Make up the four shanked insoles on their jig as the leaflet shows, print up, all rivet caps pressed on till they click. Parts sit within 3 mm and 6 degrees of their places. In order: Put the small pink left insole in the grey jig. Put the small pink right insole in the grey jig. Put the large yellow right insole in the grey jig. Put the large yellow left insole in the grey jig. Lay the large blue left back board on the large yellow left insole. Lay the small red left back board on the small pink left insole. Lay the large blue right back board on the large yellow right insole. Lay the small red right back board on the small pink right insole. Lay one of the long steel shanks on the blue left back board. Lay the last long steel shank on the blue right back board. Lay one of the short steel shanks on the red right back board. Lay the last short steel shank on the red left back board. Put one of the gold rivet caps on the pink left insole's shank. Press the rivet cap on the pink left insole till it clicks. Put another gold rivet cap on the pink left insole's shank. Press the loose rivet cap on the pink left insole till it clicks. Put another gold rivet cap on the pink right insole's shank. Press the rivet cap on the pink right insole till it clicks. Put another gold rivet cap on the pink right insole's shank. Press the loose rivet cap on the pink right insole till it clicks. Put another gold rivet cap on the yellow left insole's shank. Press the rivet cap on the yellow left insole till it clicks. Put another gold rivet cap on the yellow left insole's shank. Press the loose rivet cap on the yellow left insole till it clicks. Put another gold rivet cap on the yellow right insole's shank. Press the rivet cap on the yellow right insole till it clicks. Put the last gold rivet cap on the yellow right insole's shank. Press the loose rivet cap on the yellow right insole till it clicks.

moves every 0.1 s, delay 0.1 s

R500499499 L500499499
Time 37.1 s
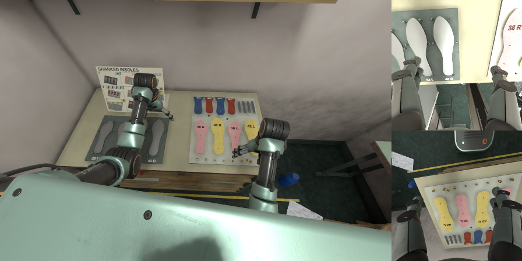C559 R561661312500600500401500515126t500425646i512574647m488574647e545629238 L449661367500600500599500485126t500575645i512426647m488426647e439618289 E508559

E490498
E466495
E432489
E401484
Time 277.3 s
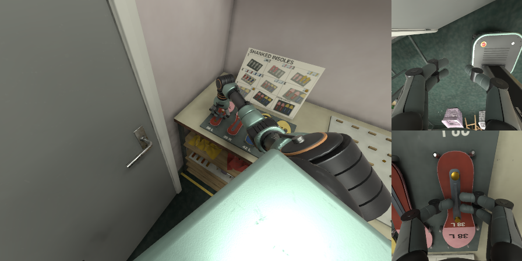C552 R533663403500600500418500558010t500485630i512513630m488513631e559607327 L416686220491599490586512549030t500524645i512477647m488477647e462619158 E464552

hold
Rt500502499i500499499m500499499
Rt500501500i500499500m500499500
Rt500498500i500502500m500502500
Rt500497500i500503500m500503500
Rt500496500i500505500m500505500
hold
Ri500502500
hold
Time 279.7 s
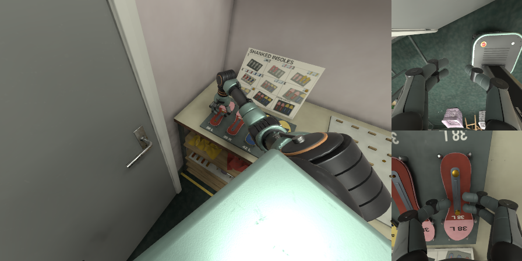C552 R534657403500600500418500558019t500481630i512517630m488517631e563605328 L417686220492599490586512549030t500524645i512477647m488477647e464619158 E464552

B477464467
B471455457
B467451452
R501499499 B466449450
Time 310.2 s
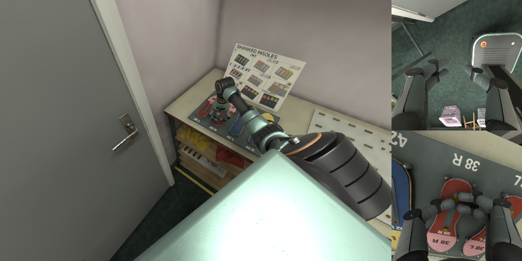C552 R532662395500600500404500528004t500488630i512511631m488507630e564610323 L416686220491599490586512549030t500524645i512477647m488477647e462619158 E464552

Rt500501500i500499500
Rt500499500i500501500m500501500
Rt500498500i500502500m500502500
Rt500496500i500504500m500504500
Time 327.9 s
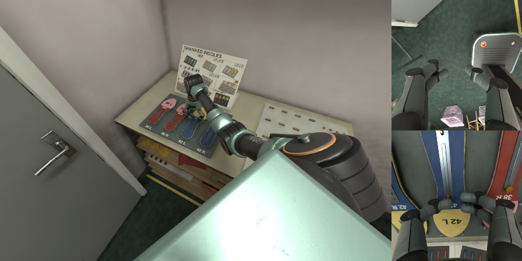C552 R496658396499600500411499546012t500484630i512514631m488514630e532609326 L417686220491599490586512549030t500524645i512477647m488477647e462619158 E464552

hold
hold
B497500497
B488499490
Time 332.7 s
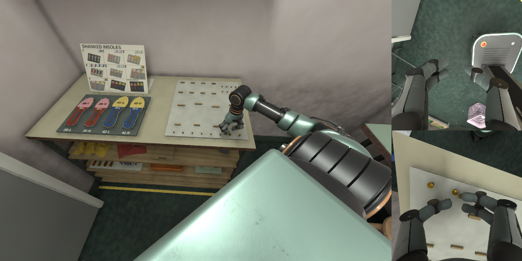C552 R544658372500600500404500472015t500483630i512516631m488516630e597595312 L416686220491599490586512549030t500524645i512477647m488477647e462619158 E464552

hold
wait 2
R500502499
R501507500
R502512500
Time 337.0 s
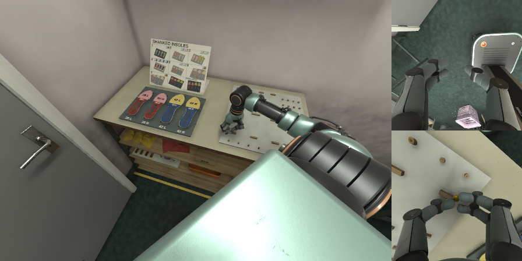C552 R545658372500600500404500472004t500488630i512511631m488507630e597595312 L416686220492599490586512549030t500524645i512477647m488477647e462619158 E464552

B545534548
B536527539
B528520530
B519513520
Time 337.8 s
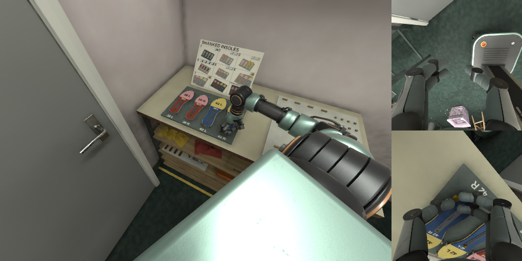C552 R545658372500600500404500472004t500488630i512511631m488507630e597594312 L416685220491599491586512549030t500524645i512477647m488477647e462619158 E464552

hold
hold
hold
hold
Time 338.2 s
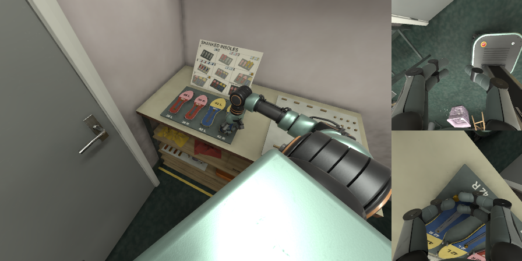C552 R545658372500600500404500472004t500488630i512511631m488507630e597595312 L416686220492599490586512549030t500524645i512477647m488477647e462619158 E464552

hold
R494499504500503500500
R486499511500506500500
R473499520500511500500
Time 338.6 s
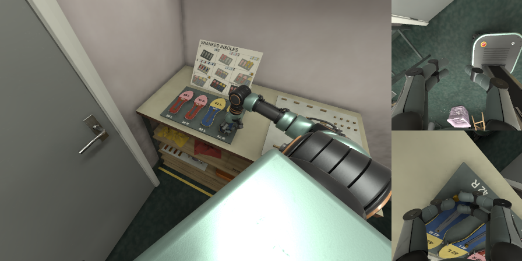C552 R542658374500600500403500476004t500488630i512511631m488507630e592600313 L416686221491599490586512549030t500524645i512477647m488477647e462619158 E464552

R464499527500514500500i500496497
R457499531501517500500
R455499533501518499500
R459500530500517499500
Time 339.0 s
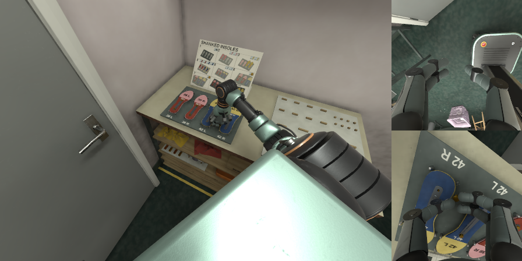C552 R526659387500600500400500499004t500488630i512511630m488507630e565612319 L416686220491599490586512549030t500524645i512477647m488477647e462619158 E464552

R467502524501514500500
R479503515501509500500
R489503507501504500500
R496501502
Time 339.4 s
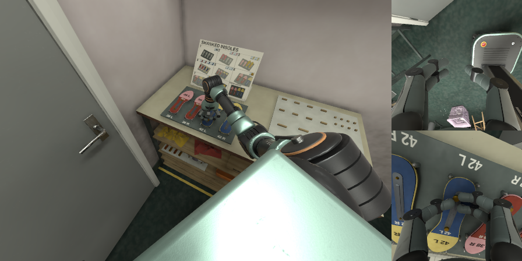C552 R516660394500600499401500513004t500488630i512511630m488507630e551612324 L417686220491599490586512549030t500524645i512477647m488477647e463619158 E464552

R499500500501501500500
hold
hold
hold
hold
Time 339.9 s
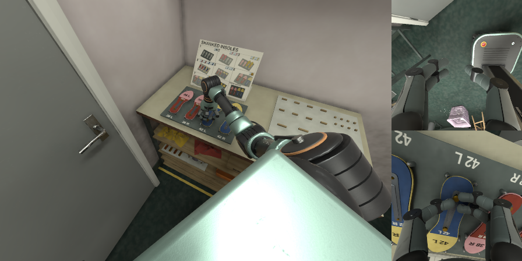C552 R516660395500600500401500514004t500488630i512511630m488507630e550612324 L416686220491599490586512549030t500524645i512477647m488477647e462619158 E464552

hold
R501500499
R500501499i500497499
R500503499
R500503499
R500502499
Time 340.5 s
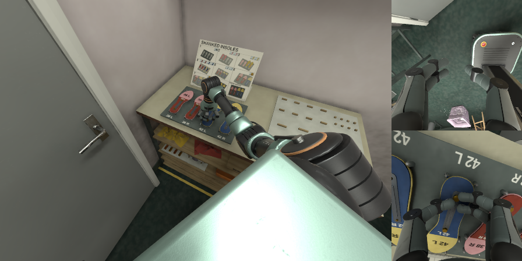C552 R516662395500600500401500514004t500488630i512511631m488507630e550612323 L416686220491599490586512549030t500524645i512477647m488477647e462619158 E464552

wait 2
Rt500501499i500498499
Rt500501500i500499500
Rt500499500i500501500m500501500
Rt500498500i500502500m500503500
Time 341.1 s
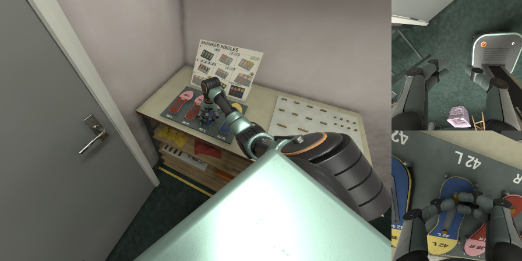C552 R516662395500600500401500514004t500488630i512511631m488507630e550612323 L416686220491599490586512549030t500524645i512477647m488477647e462619158 E464552

Rt500496500i500504500m500504500
Rt500497500i500503500m500505500
Rm500504501
hold
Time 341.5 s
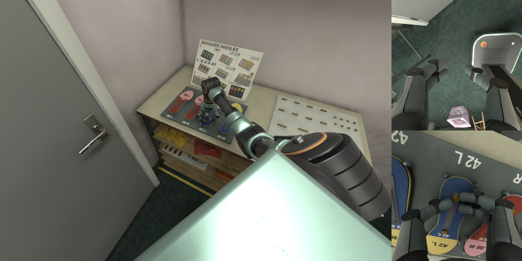C552 R516662395500600500401500514011t500485630i512514631m488512630e550612323 L416686220491599490586512549030t500524645i512477647m488477647e462619158 E464552

hold
R501495499m500501500
R499491498m500501500
R493492497
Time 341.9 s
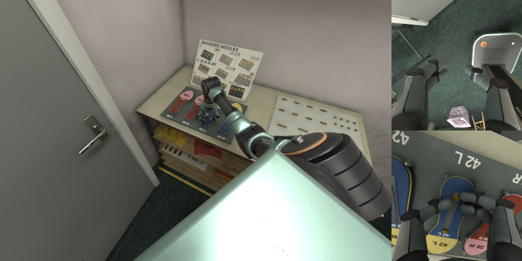C552 R516660395500600500401500514012t500484630i512514631m488514630e550612324 L416686220491599490586512549030t500524645i512477647m488477647e462619158 E464552

R486496496
R489500497t500501500
R496502498
R500503499
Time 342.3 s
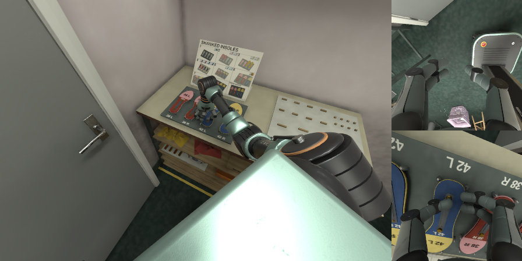C552 R512660394500600500401500514012t500485630i512514631m488514630e547612323 L417686220492599490586512549030t500524645i512477647m488477647e463619158 E464552

R501504499
R501505499
R501507499
R500508499t500499501
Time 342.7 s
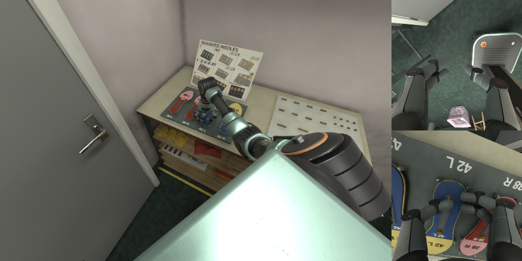C552 R512662394500600500401500514010t500487628i512514631m488514630e547613324 L416686221491599491586512549030t500524645i512477647m488477647e462619159 E464552

Rt500498502
R499502499t500497503
R499497499t500497504
R499494499t500497504
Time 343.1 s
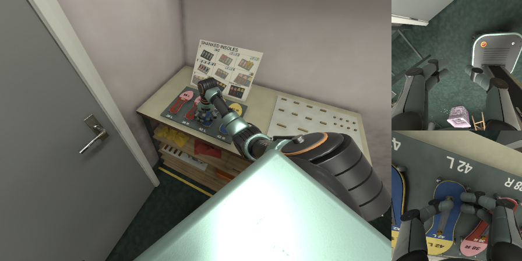C552 R512662394500600500401500514012t500485628i512514631m488514630e547613323 L416686220491599490586512549030t500524645i512477647m488477647e462619158 E464552

R500491499
R500489499
R501489499t500501499
hold
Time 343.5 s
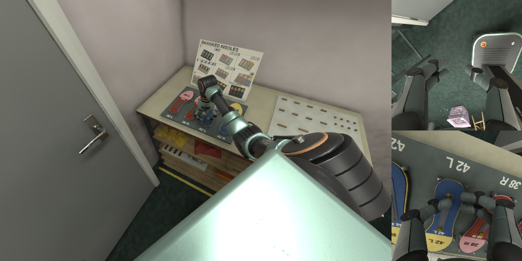C552 R512658394500600500401500514013t500483631i512514631m488514630e547612324 L417686220491599490586512549030t500524645i512477647m488477647e462619158 E464552

hold
hold
hold
hold
B499499494
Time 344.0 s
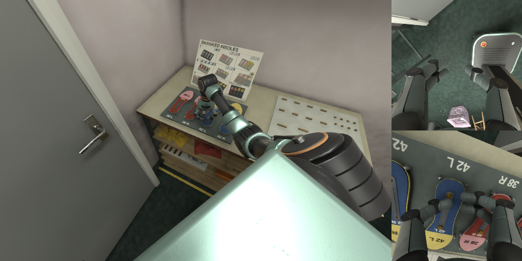C552 R512658394500600500401500514013t500484630i512514631m488514630e547612324 L416686220491599490586512549030t500524645i512477647m488477647e462619158 E464552

B498498483
B497497470
B496496458
R501499499 B494495446
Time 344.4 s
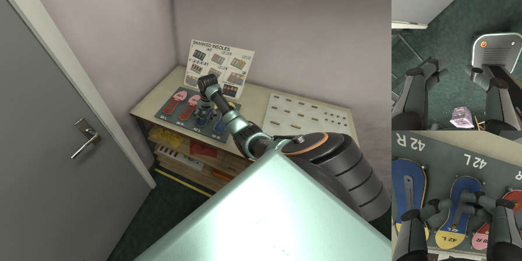C552 R512658394500600500401500514013t500484630i512514631m488514630e548612324 L417686220492599490586512549030t500524645i512477647m488477647e463619158 E464552

B493494438
B492493432
B492492426
B491492422
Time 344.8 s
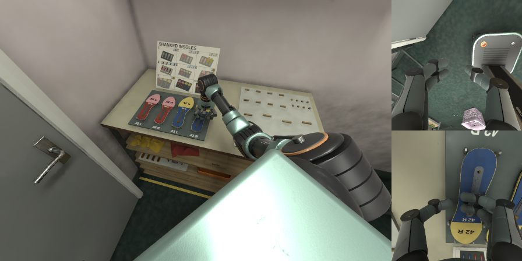C552 R512658394500600500401500514013t500484630i512514631m488514630e547612324 L417686220491599490586512549030t500524645i512477647m488477647e462619158 E464552

B491492420
B491493423
B492493426
B492494431
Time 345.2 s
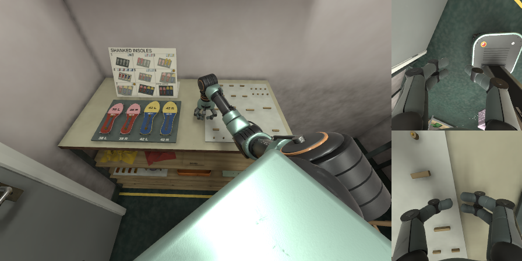C552 R512658394500600500401500514013t500484630i512514631m488514630e547612324 L416685220491599490586512549030t500524645i512477647m488477647e462619158 E464552

B493494437
B494495445
B496495456
B497497468
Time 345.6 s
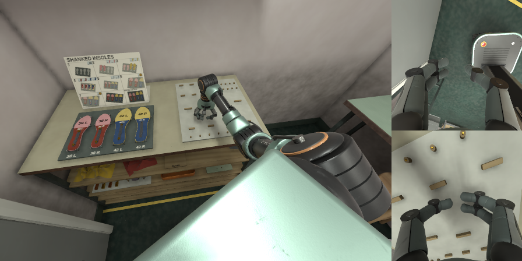C552 R511658394500600500401500514013t500484630i512514631m488514630e547612324 L416685220491599490586512549030t500524645i512477647m488477647e462619158 E464552

B498498479
hold
hold
hold
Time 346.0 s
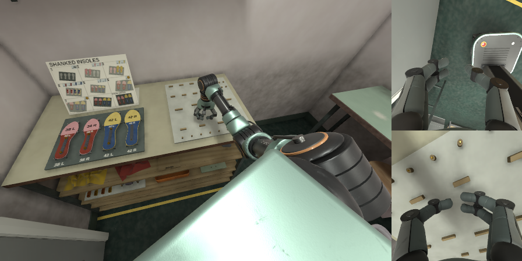C552 R512658394500600500401500514013t500484630i512514631m488514630e547612324 L416686220491599490586512549030t500524645i512477647m488477647e462619158 E464552

hold
hold
R501499499i500501500m500501500
R505499498500503500500t500499500m500502500
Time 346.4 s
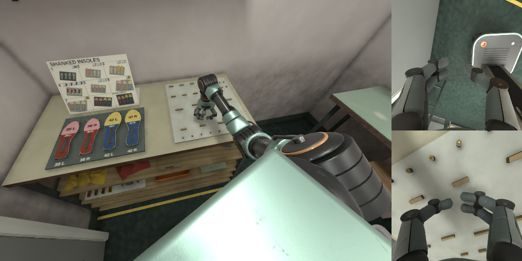C552 R512658394500600500401500514013t500484630i512514631m488514630e547612324 L416686220491599490586512549030t500524645i512477647m488477647e462619158 E464552

R510498497500506500500
R517498495500511500500m500501500
R524498494500515500500
R528499493500517500500
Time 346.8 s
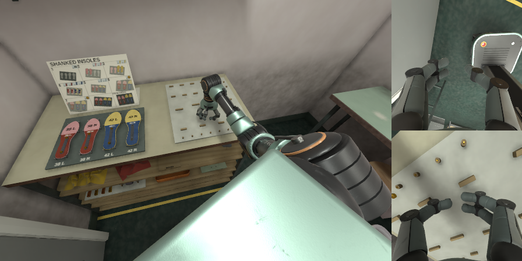C552 R518657392500600500404500528015t500484630i512515631m488516631e554612323 L417686220492599490586512549030t500524645i512477647m488477647e462619158 E464552

R530499492500518500500
R530499492500519500500
R530498492500519500500
R530498492500519500500
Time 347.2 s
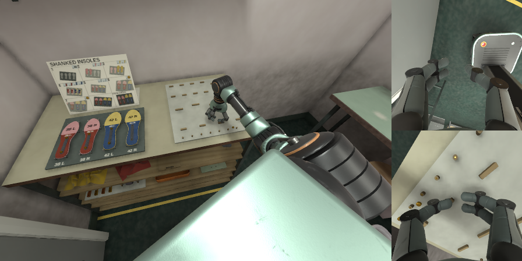C552 R531657389500600500415500553015t500483630i512515631m488516631e568610320 L416686220491599490586512549030t500524645i512477647m488477647e462619158 E464552

R529499492500518500500
R529499492500518501500
R530499492500519501500
R527499493500517500500
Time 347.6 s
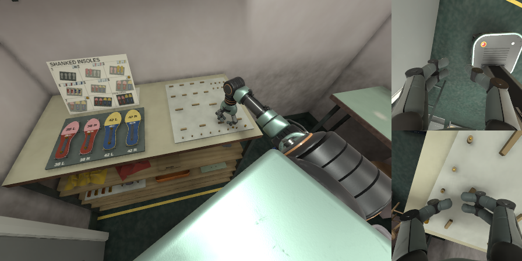C552 R543657386500600501433499574015t500483630i512515631m488516631e583603318 L416686220491599490586512549030t500524645i512477647m488477647e462619158 E464552

R522500494500514500500
R515501495500510500500
R509502497500506500500
R504501498
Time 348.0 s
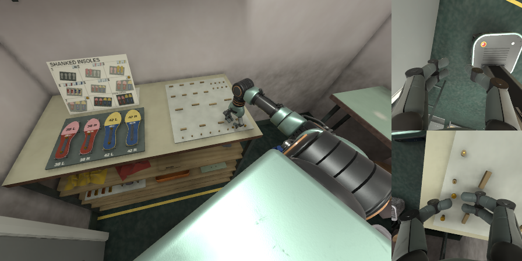C552 R550658385500600500445500584015t500483630i512515631m488516631e591598316 L416686220491599490586512549030t500524645i512477647m488477647e462619158 E464552

hold
hold
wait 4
R500502498
R500506498
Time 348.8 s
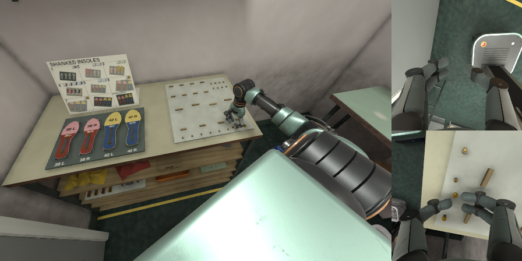C552 R551659385500600500446500584015t500483630i512515631m488516631e591598316 L416686220491599490586512549030t500524645i512477647m488477647e462619158 E464552

R501511497
R501514497499500500500
R500514497
R500510499
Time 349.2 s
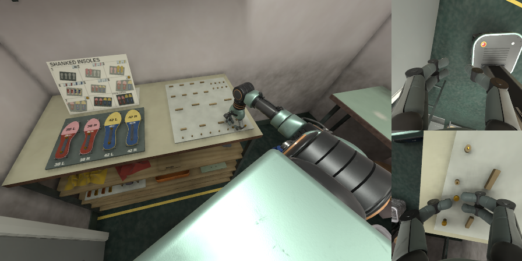C552 R551664384500600499446501584015t500483630i512515631m488516631e589601315 L416686220491599490586512549030t500524645i512477647m488477647e462619158 E464552

R500507499
R500504499
hold
hold
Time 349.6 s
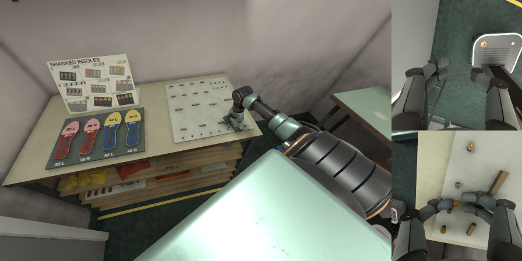C552 R551667384500600499446500584015t500483630i512515631m488516631e588602314 L416686220491599490586512549030t500524645i512477647m488477647e462619158 E464552

Rt500505500i500496500m500496500
Ri500495500m500495500
Rt500505500i500495500m500495500
Rt500504500i500495500m500495500
Rt500503500i500495500m500495500
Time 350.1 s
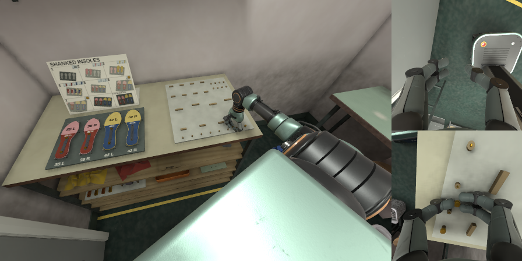C552 R551667384500600499446500584005t500488630i512510631m488511631e588602314 L416686220491599490586512549030t500524645i512477647m488477647e462619158 E464552

Rt500498500i500495500m500500499
Rt500501498i500500499m500498498
R500500499i500501499
Rt500503498i500500499m500497499
